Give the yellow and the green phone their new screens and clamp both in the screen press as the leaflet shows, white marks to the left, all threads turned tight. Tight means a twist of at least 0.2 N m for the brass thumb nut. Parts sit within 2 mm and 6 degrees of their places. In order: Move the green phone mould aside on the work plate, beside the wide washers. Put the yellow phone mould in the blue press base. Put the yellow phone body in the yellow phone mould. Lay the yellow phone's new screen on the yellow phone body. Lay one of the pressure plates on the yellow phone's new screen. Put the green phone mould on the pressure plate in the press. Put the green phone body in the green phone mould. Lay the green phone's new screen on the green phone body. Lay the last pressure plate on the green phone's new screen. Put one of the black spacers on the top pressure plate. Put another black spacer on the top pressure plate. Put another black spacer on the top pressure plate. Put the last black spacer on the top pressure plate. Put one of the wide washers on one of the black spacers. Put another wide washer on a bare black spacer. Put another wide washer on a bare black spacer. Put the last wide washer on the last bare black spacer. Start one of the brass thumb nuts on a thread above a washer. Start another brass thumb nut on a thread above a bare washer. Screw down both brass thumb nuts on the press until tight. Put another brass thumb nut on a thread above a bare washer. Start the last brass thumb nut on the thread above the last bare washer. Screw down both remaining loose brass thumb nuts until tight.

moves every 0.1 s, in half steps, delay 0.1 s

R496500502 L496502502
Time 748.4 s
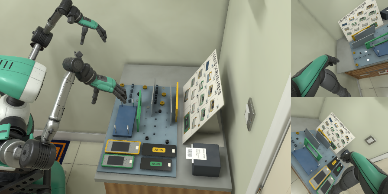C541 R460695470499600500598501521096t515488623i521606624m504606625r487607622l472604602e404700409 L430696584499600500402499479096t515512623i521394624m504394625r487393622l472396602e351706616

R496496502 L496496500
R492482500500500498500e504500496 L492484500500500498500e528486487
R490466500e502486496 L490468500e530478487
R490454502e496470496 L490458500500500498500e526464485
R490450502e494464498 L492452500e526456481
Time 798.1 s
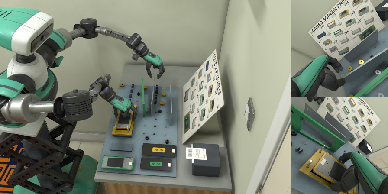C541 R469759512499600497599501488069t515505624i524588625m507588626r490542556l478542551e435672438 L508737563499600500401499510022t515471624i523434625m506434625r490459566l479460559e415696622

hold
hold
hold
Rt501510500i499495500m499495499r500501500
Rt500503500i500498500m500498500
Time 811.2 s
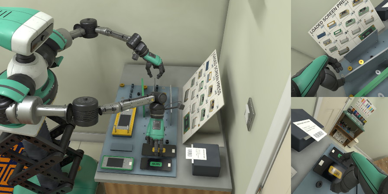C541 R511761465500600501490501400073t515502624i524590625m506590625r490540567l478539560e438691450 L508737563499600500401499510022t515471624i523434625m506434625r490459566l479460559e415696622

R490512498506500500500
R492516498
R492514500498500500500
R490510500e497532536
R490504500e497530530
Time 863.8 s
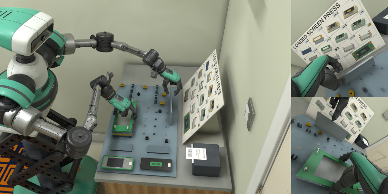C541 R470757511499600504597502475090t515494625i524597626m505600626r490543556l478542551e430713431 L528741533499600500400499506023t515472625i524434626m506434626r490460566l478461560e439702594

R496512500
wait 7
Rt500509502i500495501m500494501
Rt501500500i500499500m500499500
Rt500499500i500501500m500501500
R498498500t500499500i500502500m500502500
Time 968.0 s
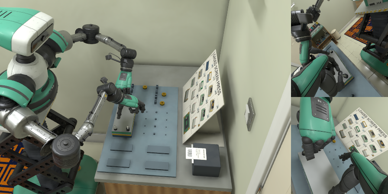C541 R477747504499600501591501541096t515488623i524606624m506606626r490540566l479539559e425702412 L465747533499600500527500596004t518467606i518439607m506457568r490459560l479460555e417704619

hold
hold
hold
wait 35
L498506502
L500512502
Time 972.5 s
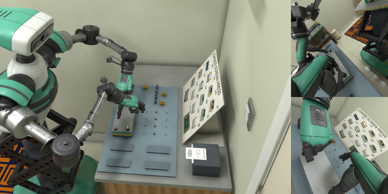C541 R477747504499600501591501541096t515488623i524606624m506606626r490540566l479539559e425702412 L465751534499600499527501596004t518467606i518439607m506457568r490459560l479460555e417705619

L498524500
L496520500
L496514502
L498508502
hold
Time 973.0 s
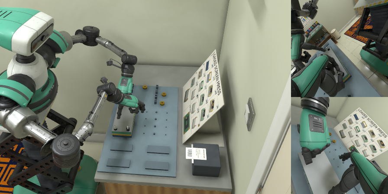C541 R477747504499600501591501541096t515488623i524606624m506606626r490540566l479539559e425702412 L465756534499600499527501596004t518467606i518439607m506457568r490459560l479460555e416706618

hold
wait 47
Rt500510502i500491502m500495500 Lt499499500i500501500
Rt500516502i500485502m500490500 Lt500499500
Rt500516501i500485501m500489500 Lt500501500i500499500
Rt500512500i500489500m500488500 L496500500t501502500i500498500
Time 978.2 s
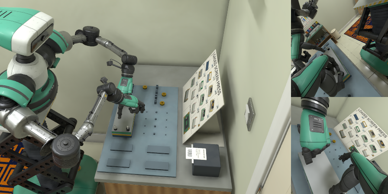C541 R477747504499600501591501541083t515500625i524594626m506599625r490540566l479539559e425702412 L465756534499600499527501596004t517467607i518439608m506457568r490459560l479460555e416707618

Rt500510500i500490500m500488500 L496492500t501503500i500497500
R500500502500498500500t500513500i500489500m500488500 L498480502500498500500t500506500i499494500m500500503r500500502l500500502
R512504516500494500500t500514500i500489500m500488500 L506468506500490500500m500500504
R529506531500492498500i500488500m500488500 L514460514500478500500t499504500i499496500m500500505l500500503
R549512551500490498500t500503500i500494500m500488500 L533466531500462500500r500500502
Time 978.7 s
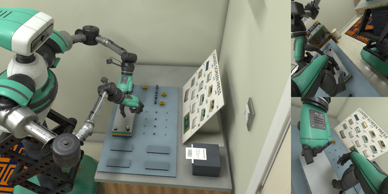C541 R479747506499600501590501543050t515517625i524579626m506583626r490540566l479539559e426702413 L466752534499600499524501597012t518473606i517434608m506457570r490459562l478460556e416705619

R564514566500488500500t500502500i500495500m500495500e536500579 L549478547500448498500m500500502r500500502
R570516574500486500500t500499500m500498500 L559500552500442498500r500500502l500500501
R572516574500486498500t500504499i500496499m500499499r500500499 L559522552500444498500r500500502
R572518572500488498500t500502500i500499500m500497500r500500501 L547550543500452498500r500500502e498506500
R570518572502488498500t500503500i500499500m500498500r500501500 L535568533500460498500l501501501e504512496
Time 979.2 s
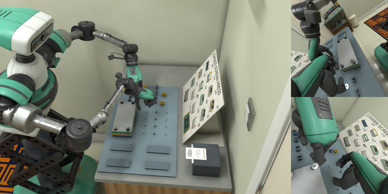C541 R496751522498600500585502553036t515521624i524570625m506573625r490540566l479539559e434702433 L479749545500600499480501598015t517474606i517432608m506457574r490459564l478460558e410701624

R566518568502488498500t500506499i499497499m500497499r500501498l500500498e509496618 L518564518500474498500
R560520562502488496500t500501500i500501500m500499500r500501500l500500501e501488624 L506550510500486498500
R549516551500488496500t500499500r500500501 L500530502500494498500
R533514539500490496500 L496516500
R513512522502494498500
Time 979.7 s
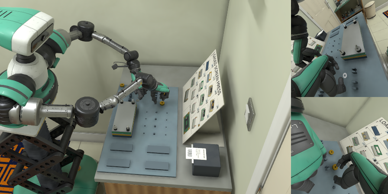C541 R514756539498600500578502562030t515525624i524570625m506570625r490541566l478539559e436700461 L485762550500600499459501591015t517474606i517432608m506457574r490460566l479461559e408702624

hold
R492502496
R490500494
hold
hold
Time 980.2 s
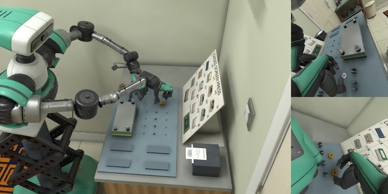C541 R517758543498600501577501564032t515524624i524570625m506570625r490541566l478539560e434700470 L485763550500600499459501591015t517474606i517432608m506457574r490460566l479461559e408702624

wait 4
R490496494
hold
hold
hold
R490502496 L498504500
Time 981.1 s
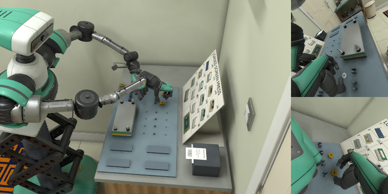C541 R517758543499600501577501564032t515524624i524570625m506570625r490541566l478539560e434700469 L485763550500600499459501591015t517474606i517432608m506457574r490460566l479461559e408702624

R490508496 L498510500
R488516494 L496520500
R488522492 L496526500
R488524494 L496528500
R488520496 L498524500
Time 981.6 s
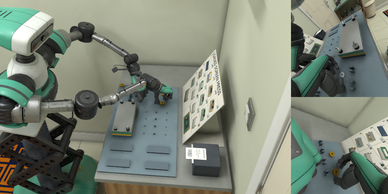C541 R517762542499600501577501564032t515524624i524570625m506570625r490541566l478539560e434702471 L485767550500600499459501591015t517474606i517432608m506457574r490460566l479461559e409703624

R486514496e491498528 L498518500
R486506494e495492522 L496512500
R488498492e494494518 L496506502
Re494502516 L496504502
hold
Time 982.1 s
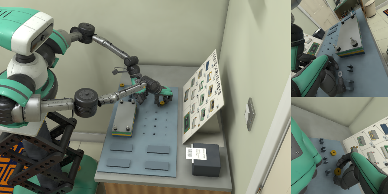C541 R517765543499600501577501564032t515524624i524570625m506570625r490541566l478539560e433701473 L485770550500600499459501591015t517474606i517432607m506457574r490460566l479461559e409705623

hold
Rt500502500i500497500m500497500
Rt500504500i500495500m500495500
R484498492498500500500t500504500i500495500m500495500
Rt500504500i500495500m500495500 Li500500501
R486496494500500500500t500504500i500495500m500495500
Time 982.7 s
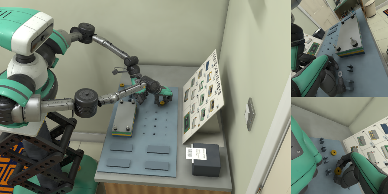C541 R517765543498600500577501564024t515527624i524566626m506565625r490541566l478539560e433701473 L485770549500600499459501591015t517474606i517432607m506457574r490460566l479461559e409705624

Ri500494500m500495500
R488498494t499500500i500498500m500499500
Rt500505499i499498499m500498499r500500499l501500499
Rt501510497i499497498m500496497r500500497l501500497
R486496494t501513496i499495498m500495497
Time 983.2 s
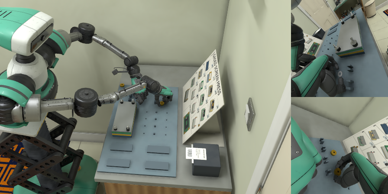C541 R517765543498600500577501564020t515528625i524563626m506563626r490541566l479539560e433701473 L485770550501600499459501591015t517474606i517432608m506457574r490460566l479461559e409705624

R488484494t501512497m500495498r500500497l501500497
R488470494i499494498m500494498r500500497l501500497
R488460496
R488458496r500500497l500500498
R488472496r500500497l500500498
